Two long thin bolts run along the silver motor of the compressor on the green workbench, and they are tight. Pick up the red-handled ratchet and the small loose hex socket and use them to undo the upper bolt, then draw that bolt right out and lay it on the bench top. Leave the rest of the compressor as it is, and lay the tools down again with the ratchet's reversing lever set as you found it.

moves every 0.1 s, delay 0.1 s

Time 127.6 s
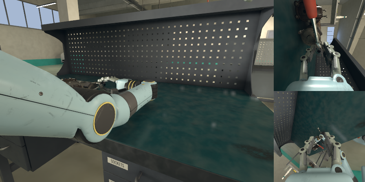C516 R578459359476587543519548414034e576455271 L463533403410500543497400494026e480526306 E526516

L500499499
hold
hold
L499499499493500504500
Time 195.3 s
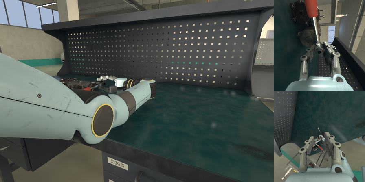C516 R578459359476587543519548414034e576455271 L462532403410500543506401514024e479527306 E526516

L499497499452500524500
L499498499449500525500
L499498499449500525500
L499498499449500525500
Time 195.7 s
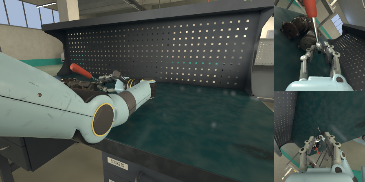C516 R578459359476587543519548414034e576455271 L462532403409500542534442574024e480527306 E526516

L499498499449500525500
L499498499449500525500
L499498499449500525500
L499498499449500525500
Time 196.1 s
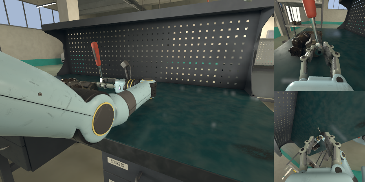C516 R578459359476587543519548414034e576455271 L462532403409500542541521589024e480527306 E526516

L499498499449500525500
L499498499449500525500
L499498498449500525500
L499498498456500522500
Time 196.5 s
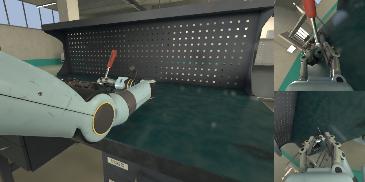C516 R578459359476587543519548414034e576455271 L462532403409500542522587545024e480527306 E526516

L499498498491500505500
L499498498528500487500
L499498498546499478500
L499498499550499476500
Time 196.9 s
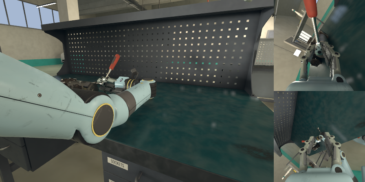C516 R578459359476587543519548414034e576455271 L462532403410500543530573562024e480527306 E526516

L499498499551499476500
L499498499551500476500
L499498499550500476500
L499498499550499476500
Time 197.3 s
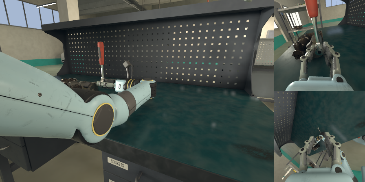C516 R578459359476587543519548414034e576455271 L462532403410500543543498590024e479527306 E526516

L499498499550499476500
L499498499550500476500
L499498499550500476500
L499498499550499476500
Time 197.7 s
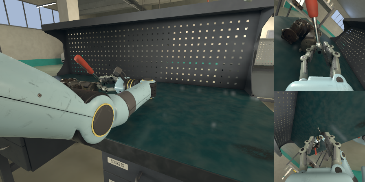C516 R578459359476587543519548414034e576455271 L462532403410500543528424559024e479527306 E526516

L499498499550499476500
L499498499544500479500
L499498500509500496500
L499498500471500514500
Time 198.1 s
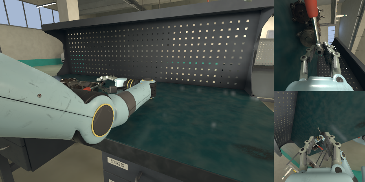C516 R578459359476587543519548414034e576455271 L462532402409500542506401514024e480527306 E526516

L499498500452500523500
L499498499449501525500
L499498499449501525500
L500498500449500526500
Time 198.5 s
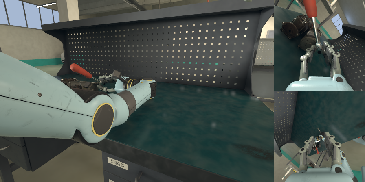C516 R578459359476587543519548414034e576455271 L462532402409501542534441574024e479527306 E526516

L500498500448500526500
L499498499449501525500
L499498499450501524500
L499499499450500524500
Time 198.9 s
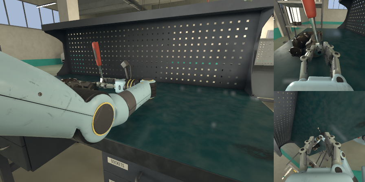C516 R578459359476587543519548414034e576455271 L462532403409500542541522588024e480527306 E526516

L500499499450500524500
L500499499450500524500
L499499499450500524500
L499499499454500522500
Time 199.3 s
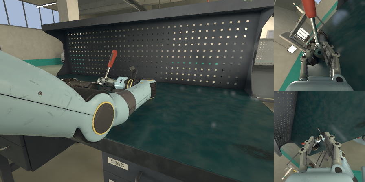C516 R578459359476587543519548414034e576455271 L462532403409500542521587544024e480526306 E526516

L499498499471500514500
hold
L500498499499500501500
hold
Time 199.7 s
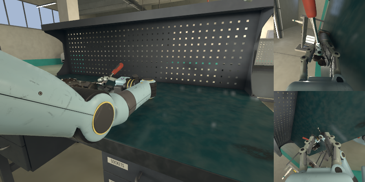C516 R578459359476587543519548414034e576455271 L462532403409500542509598519024e480526306 E526516

L499498499502500499500
L499498499508500496500
L499498499516500492500
L498498499530500486500
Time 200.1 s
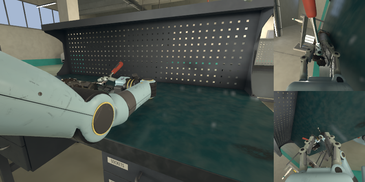C516 R578459359476587543519548414034e576455271 L462532403409501542515594530024e480527306 E526516

L498498499542500480500
L498498499548499477500
L499498500549499477500
L499498500549499477500
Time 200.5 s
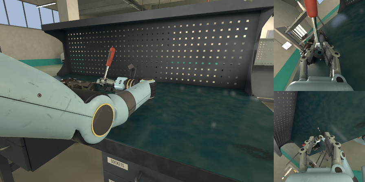C516 R578459359476587543519548414034e576455271 L462532403409501542537548579024e479527306 E526516

L499498500549500477500
L499498500549500477500
L499498500548500477500
L498498500548500477500
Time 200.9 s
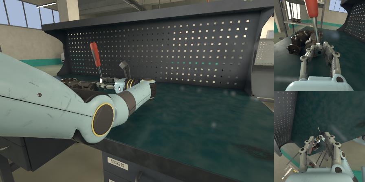C516 R578459359476587543519548414034e576455271 L462532403409500542541471587024e479527306 E526516

L498498500548499477500
L498498500548499477500
L499498500549500477500
L499497500549500477500
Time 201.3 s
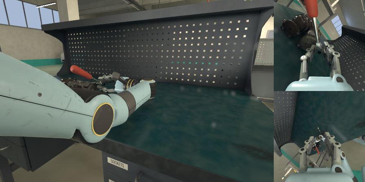C516 R578459359476587543519548414034e576455271 L462532403409500542519411542024e479527306 E526516

L499497500541500480500
L498497500507500497500
L498497500471500515500
L498497500453500523500
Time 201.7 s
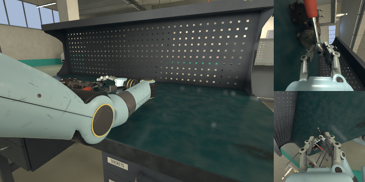C516 R578458359476587543519548414034e576455271 L462532403409501542513405530024e479527306 E526516

L498497500450500525500
L499497500449500525500
L499497500449501525500
L499498500449501525500
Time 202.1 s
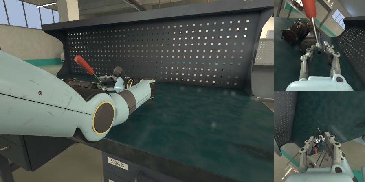C516 R578459359476587543519548414034e576455271 L462532403409501542538460583024e480526306 E526516

L498498500449501525500
L498498499449501525500
L498498499449501525500
L499498499450500525500
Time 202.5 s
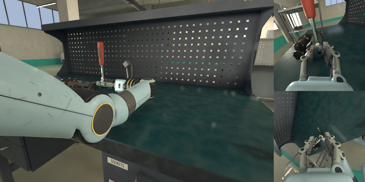C516 R578459359476587543519548414034e576455271 L462532403409501542539541582024e479527306 E526516

L499498499450500525500
L499498499449500525500
L499498499456500522504
L498498499491500505500
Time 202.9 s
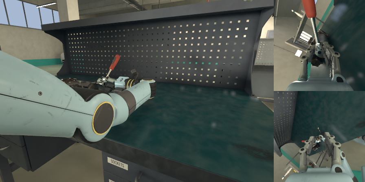C516 R578459359476587543519548414034e576455271 L462532403409500542515594531024e480526306 E526516

L498498499529500486500
L498498499547500478500
L499498499551499476500
L499498499551499476500
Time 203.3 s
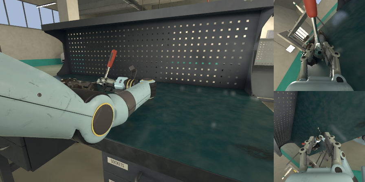C516 R578459359476587543519548414034e576455271 L462532403410500543535557574023e479527306 E526516

L498498499551499476500
L498498499550499476500
L498498499550500476500
L499498499551500476500
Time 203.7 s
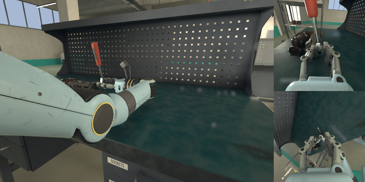C516 R578459359476587543519548414034e576455271 L462532403410500543541477588023e479527306 E526516

L499498499551499476500
L499498499550499476500
L499498499549500476500
L499498499550500476500
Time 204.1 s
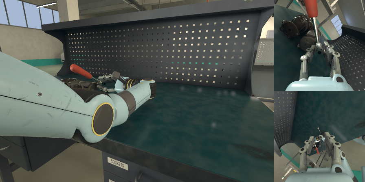C516 R578459359476587543519548414034e576455271 L462532403410500543520412544023e479527306 E526516

L499498500543499479500
L499498500508499496500
L499498500471500514500
L499498500453501523500
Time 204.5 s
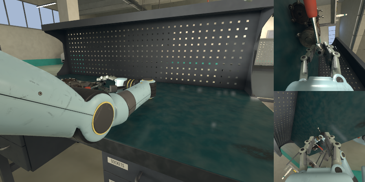C516 R578458359476587543519548414034e576455271 L462532403409500542513405529023e480526306 E526516

L499498500449501525500
L499498500448500525500
L499498500448500525500
L499498499449500525500
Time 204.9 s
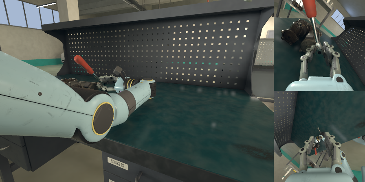C516 R578459359476587543519548414034e576455271 L462532403409501542538460583023e480526306 E526516

L499499499449501525500
L499499499450500525500
L499499499450500524500
L499499499450500524500
